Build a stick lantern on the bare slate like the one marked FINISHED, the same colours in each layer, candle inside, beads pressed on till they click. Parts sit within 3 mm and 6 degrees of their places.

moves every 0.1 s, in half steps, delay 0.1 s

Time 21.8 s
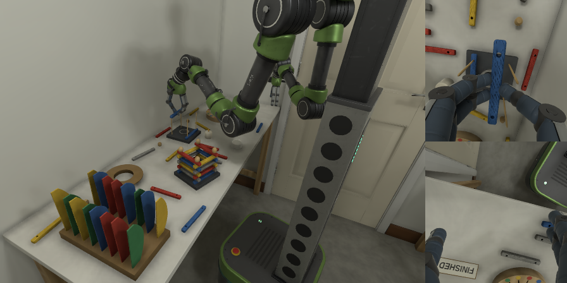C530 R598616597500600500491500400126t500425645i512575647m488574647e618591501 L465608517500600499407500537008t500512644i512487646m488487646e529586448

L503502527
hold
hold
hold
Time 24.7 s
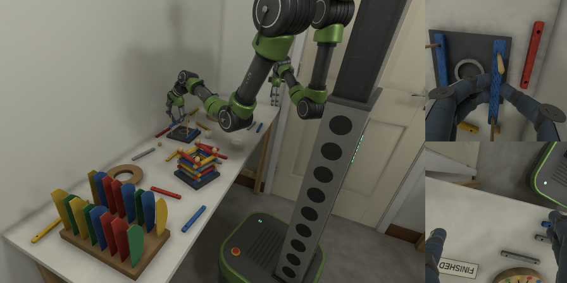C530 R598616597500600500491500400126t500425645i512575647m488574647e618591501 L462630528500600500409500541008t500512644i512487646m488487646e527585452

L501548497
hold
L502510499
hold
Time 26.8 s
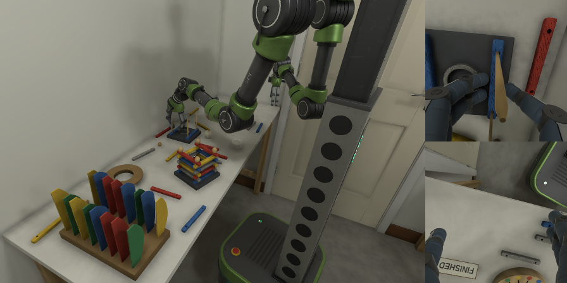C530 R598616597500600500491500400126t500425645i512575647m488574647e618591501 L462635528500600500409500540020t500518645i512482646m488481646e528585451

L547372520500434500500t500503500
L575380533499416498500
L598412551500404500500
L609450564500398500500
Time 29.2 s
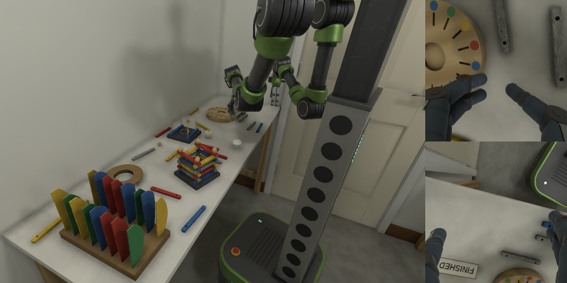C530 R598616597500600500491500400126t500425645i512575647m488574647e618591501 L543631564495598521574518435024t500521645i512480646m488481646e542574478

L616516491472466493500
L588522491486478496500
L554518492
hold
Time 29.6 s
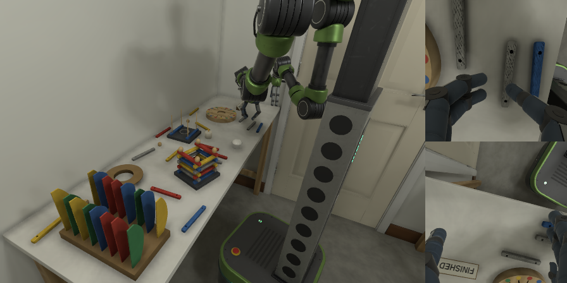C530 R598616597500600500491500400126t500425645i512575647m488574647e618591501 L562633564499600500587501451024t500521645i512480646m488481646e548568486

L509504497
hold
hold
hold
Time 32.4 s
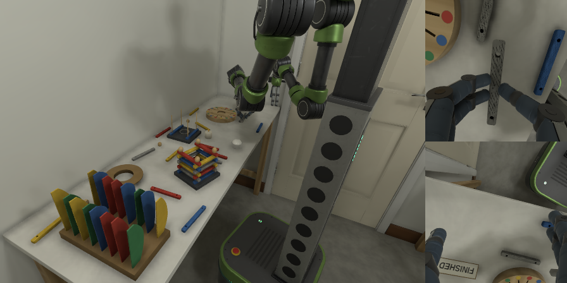C530 R598616597500600500491500400126t500425645i512575647m488574647e618591501 L550628556500600501597500474008t500511644i512486646m488486646e543575476

L353446448498414501500
L354444447498410501500
L354442447500408500500
L355442449500406500500
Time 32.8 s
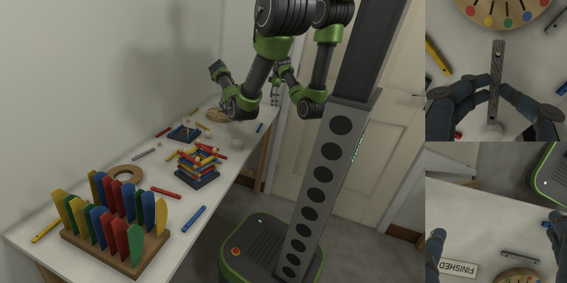C530 R598616597500600500491500400126t500425645i512575647m488574647e618591501 L526619549500600500598500521008t500511644i512486646m488486646e535581465

L353444448500406500500
L353446448500408500500
L352454446500414500500
L350462446501422502500
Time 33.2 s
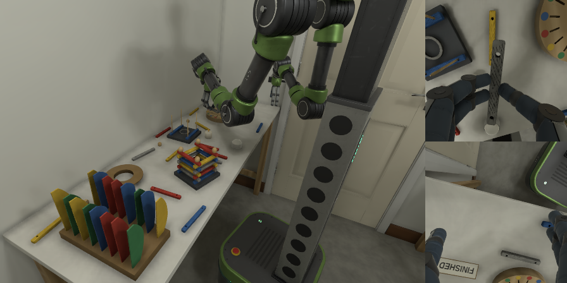C530 R598616597500600500491500400126t500425645i512575647m488574647e618591501 L503611541501600500575499566008t500511644i512486646m488486646e529583458

L357476448501434502500
L367488453499446503500t500484492i500516493
L393502461499462503500
L420514471498476501500
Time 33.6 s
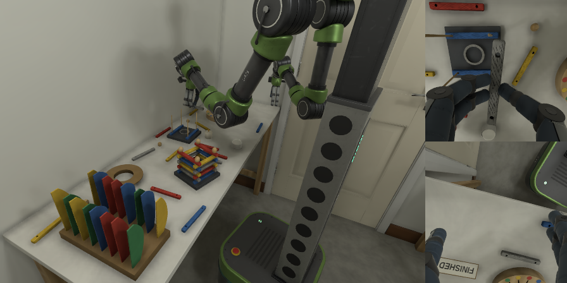C530 R598616597500600500491500400126t500425645i512575647m488574647e618591501 L478607533500600500545500589008t500511644i512486646m488486646e522582455

L453514480
hold
L492502494501498502500
hold
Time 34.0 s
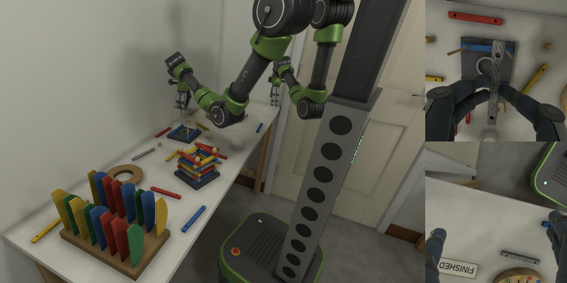C530 R598616597500600500491500400126t500425645i512575647m488574647e618591501 L472609530500600500540500592008t500511644i512486646m488486646e520582454

hold
hold
L513500508
L523502517500502500500
L531506523
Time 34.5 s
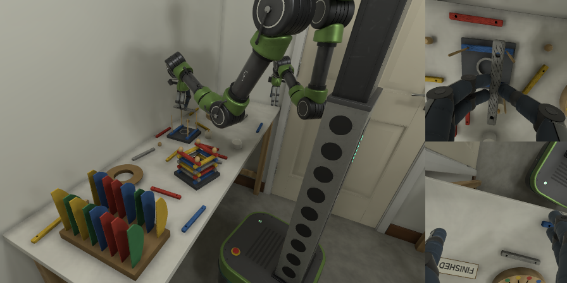C530 R598616597500600500491500400126t500425645i512575647m488574647e618591501 L472609531500600500540500592008t500511644i512486646m488486646e520582454

L529508522t500485493m500517493
L520510514
L512512509
L505516502
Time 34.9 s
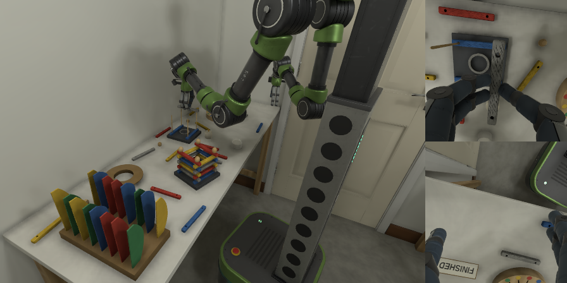C530 R598616597500600500491500400126t500425645i512575647m488574647e618591501 L476610534500600500541500591008t500511644i512486646m488486646e521582455

L502522499
L501540497
L501560497
L501576497
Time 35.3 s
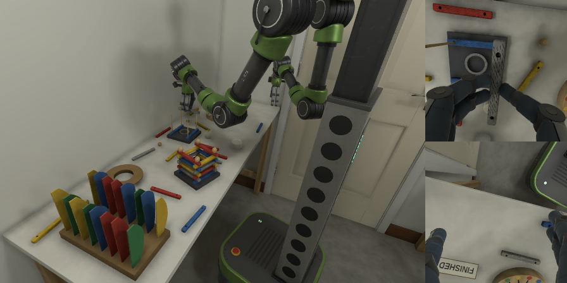C530 R598616597500600500491500400126t500425645i512575647m488574647e618591501 L477614535500600500541500591008t500511644i512486646m488486646e522582455

L501584497
L501586497
L501584497
L501566497
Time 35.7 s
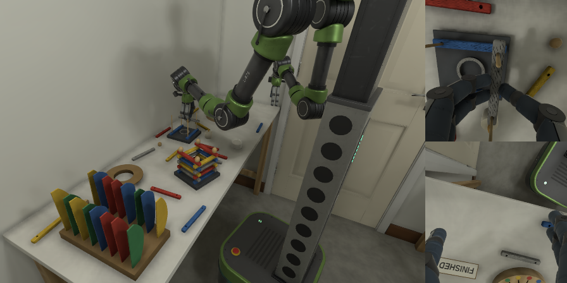C530 R598616597500600500491500400126t500425645i512575647m488574647e618591501 L477628535500600499541500591008t500511644i512486646m488486646e524584452

L501544497
hold
hold
hold
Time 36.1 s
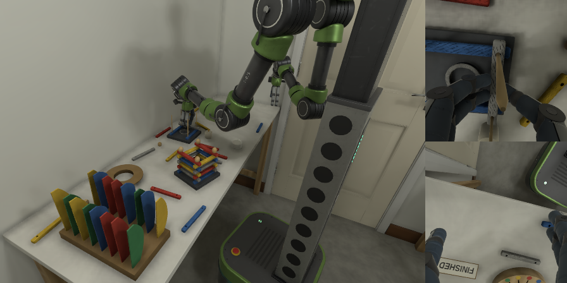C530 R598616597500600500491500400126t500425645i512575647m488574647e618591501 L477635535500600500541500591008t500511644i512486646m488486646e524584452

hold
Lt500492497i500508497m500509497
Lt500499500i500501500m500501500
Lt500501500i500498500m500498500
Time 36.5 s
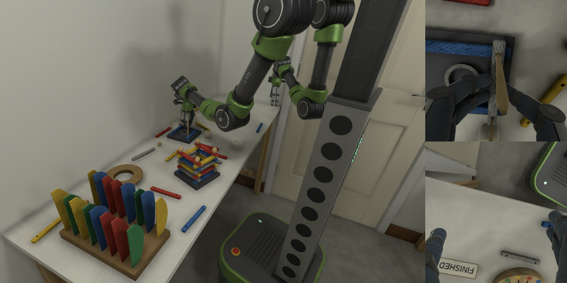C530 R598616597500600500491500400126t500425645i512575647m488574647e618591501 L477636535500600500541500591009t500512644i512486646m488486646e524584452

Lt500502499i500497500m500497500
Lt500502499i500497500m500497500
hold
Lt500503500i500499500m500499500
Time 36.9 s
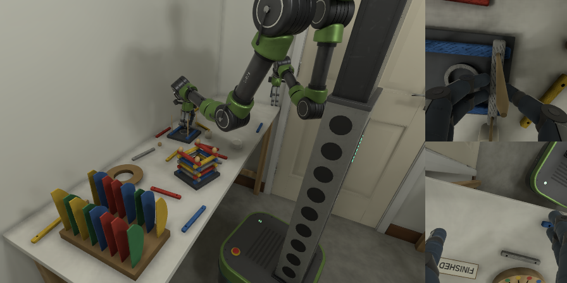C530 R598616597500600500491500400126t500425645i512575647m488574647e618591501 L477636535500600500541500591016t500516644i512482646m488483646e524584452

Lt500503501
L501484497t500504501m500499500
L499462498i500499501m500499501
L494432487500494500500t500502501
L485406469500480500500
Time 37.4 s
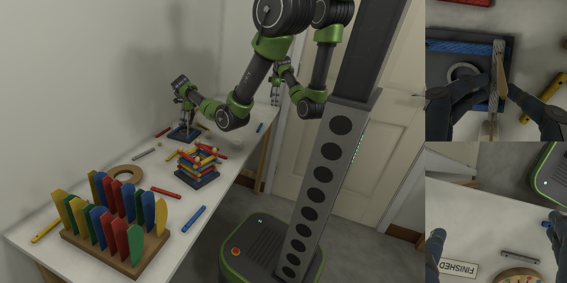C530 R598616597500600500491500400126t500425645i512575647m488574647e618591501 L477633535500600500540500591020t500519645i512482646m488482646e524584452

L472396438500464500500t500505500i500496500m500496500
L457402407500446500500t500504500i500496500
L444420382500432500500m500496500
L432440367500420500500i500498500
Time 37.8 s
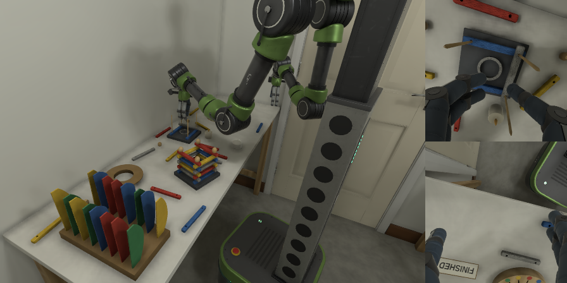C530 R598616597500600500491500400126t500425645i512575647m488574647e618591501 L472617525500600500521500598028t500523645i512478647m488479647e525585448

L426466361500414500500
L417492359500408500500
L411516366500408500500
L402532371498408501500
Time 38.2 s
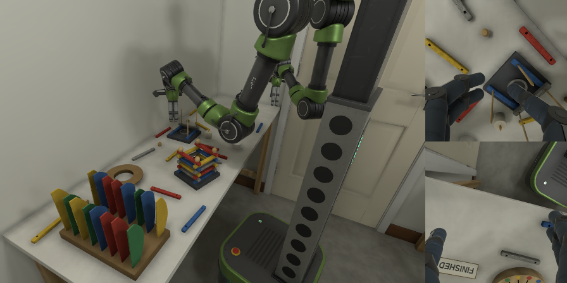C530 R598616597500600500491500400126t500425645i512575647m488574647e618591501 L460612503500600500474500597029t500524645i512477647m488477647e528588439

L398546377498414501500
L393554383498420501500
L400564391499432503500
L409574403499448503500
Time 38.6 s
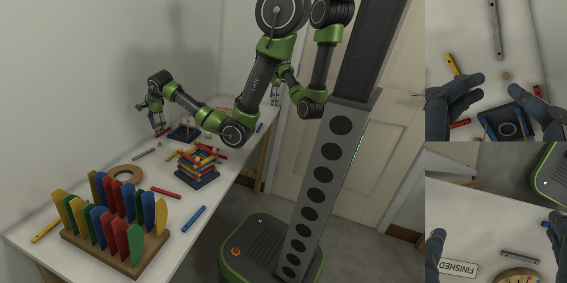C530 R598616597500600500491500400126t500425645i512575647m488574647e618591501 L442621482501600501430500571029t500524645i512477647m488477647e528589433

L429578423499466503500
L452576449
L473560471499492503500
L489538487
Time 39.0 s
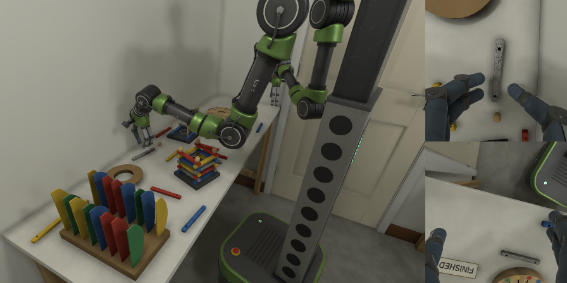C530 R598616597500600500491500400126t500425645i512575647m488574647e618591501 L432631473501600500420500560029t500524645i512477647m488477647e526589432

hold
hold
hold
hold
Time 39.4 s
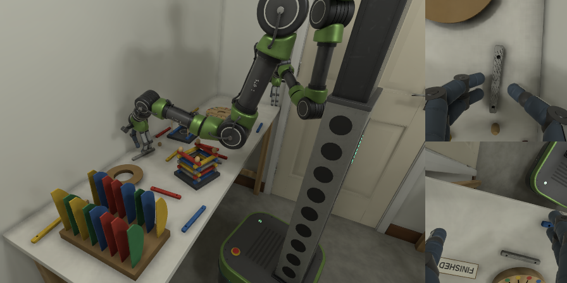C530 R598616597500600500491500400126t500425645i512575647m488574647e618591501 L431635472500600500420500560029t500524645i512477647m488477647e526589431

hold
hold
hold
L503498501
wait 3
L506506504
L507516508
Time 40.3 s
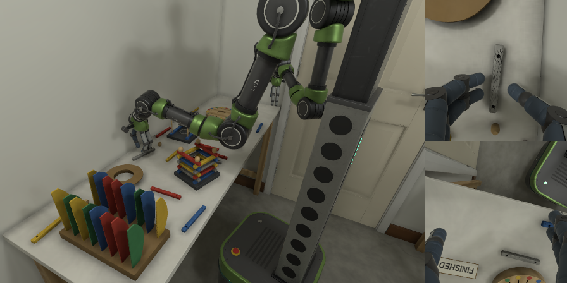C530 R598616597500600500491500400126t500425645i512575647m488574647e618591501 L432635472500600500420500560029t500524645i512477647m488477647e526589431

L508526510
L506532506
L503532503500498500500
L504530501t500496500i500504500m500505500
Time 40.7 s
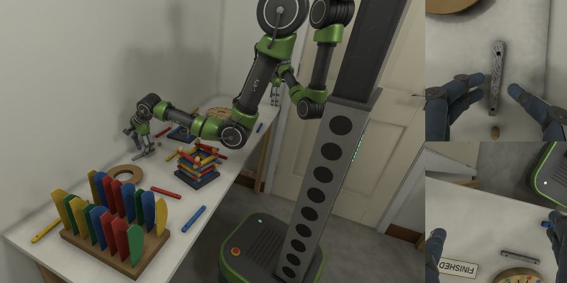C530 R598616597500600500491500400126t500425645i512575647m488574647e618591501 L432639474500600500420500560029t500524645i512477647m488477647e527589432

L502520499i500505500
Lt500496500i500505500m500505500
Lt500496500i500505500m500505500
Lt500496500i500505500m500505500
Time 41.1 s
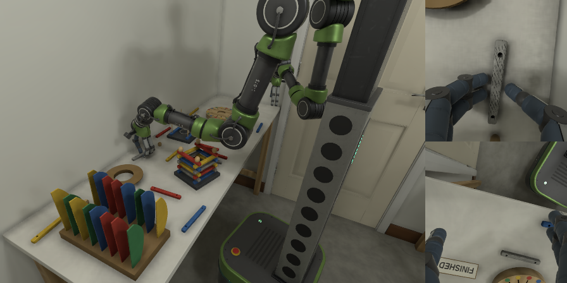C530 R598616597500600500491500400126t500425645i512575647m488574647e618591501 L433642474500600500419500559021t500519645i512482647m488482647e527589431

Lt500496500i500505500m500505500
Lt500496500i500505500m500506500
Lt500496500i500505500m500506500
Lt500499500i500501500m500501500
